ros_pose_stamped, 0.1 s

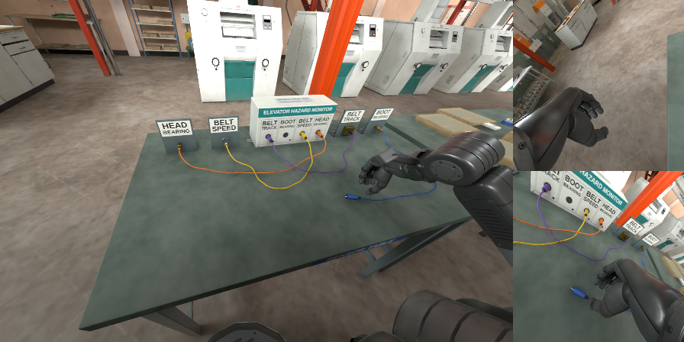R 318 -491 63, 4 0 -100, 87 -49 3, 26, tips 15 26 125, 21 67 125, 4 67 125, -12 68 122, -27 70 109. L 468 292 200, 1 -3 -100, -84 -55 1, 26, tips 15 -26 124, 21 -68 125, 4 -67 125, -12 -68 121, -28 -70 109. Base. Head -24 34. Camera 152 -37 413, 65 -34 -68, -41 -91 7
right_pose: {position: {x: 0.3182, y: -0.4912, z: 0.0633}, orientation: {x: 0.862, y: 0.506, z: 0.017, w: 0.008}}
right_gripper: {position: 0.0260}
right_thumb: {thumb_x: 0.0150, thumb_y: 0.0263, thumb_z: 0.1245}
right_index: {index_x: 0.0208, index_y: 0.0673, index_z: 0.1252}
right_middle: {middle_x: 0.0039, middle_y: 0.0673, middle_z: 0.1254}
right_ring: {ring_x: -0.0125, ring_y: 0.0675, ring_z: 0.1219}
right_little: {little_x: -0.0275, little_y: 0.0699, little_z: 0.1094}
left_pose: {position: {x: 0.4681, y: 0.2915, z: 0.1997}, orientation: {x: 0.879, y: -0.477, z: 0.011, w: 0.011}}
left_gripper: {position: 0.0262}
left_thumb: {thumb_x: 0.0148, thumb_y: -0.0264, thumb_z: 0.1245}
left_index: {index_x: 0.0213, index_y: -0.0677, index_z: 0.1249}
left_middle: {middle_x: 0.0037, middle_y: -0.0675, middle_z: 0.1249}
left_ring: {ring_x: -0.0124, ring_y: -0.0675, ring_z: 0.1214}
left_little: {little_x: -0.0277, little_y: -0.0697, little_z: 0.1092}
base: {forward: 0.0000, left: 0.0000, turn_left: 0.000}
head: {pan: -0.426, tilt: 0.601}

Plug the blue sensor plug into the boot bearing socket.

right_pose: {position: {x: 0.3219, y: -0.4836, z: 0.0413}, orientation: {x: 0.862, y: 0.506, z: 0.016, w: 0.008}}
right_gripper: {position: 0.0262}
right_thumb: {thumb_x: 0.0151, thumb_y: 0.0260, thumb_z: 0.1246}
right_index: {index_x: 0.0208, index_y: 0.0665, index_z: 0.1257}
right_middle: {middle_x: 0.0039, middle_y: 0.0674, middle_z: 0.1253}
right_ring: {ring_x: -0.0124, ring_y: 0.0672, ring_z: 0.1216}
right_little: {little_x: -0.0274, little_y: 0.0701, little_z: 0.1094}
left_pose: {position: {x: 0.4681, y: 0.2914, z: 0.1996}, orientation: {x: 0.879, y: -0.477, z: 0.011, w: 0.011}}
left_gripper: {position: 0.0263}
left_thumb: {thumb_x: 0.0149, thumb_y: -0.0262, thumb_z: 0.1240}
left_index: {index_x: 0.0212, index_y: -0.0677, index_z: 0.1249}
left_ring: {ring_x: -0.0123, ring_y: -0.0676, ring_z: 0.1214}
left_little: {little_x: -0.0273, little_y: -0.0703, little_z: 0.1091}
base: {forward: 0.0001, left: 0.0000, turn_left: 0.000}
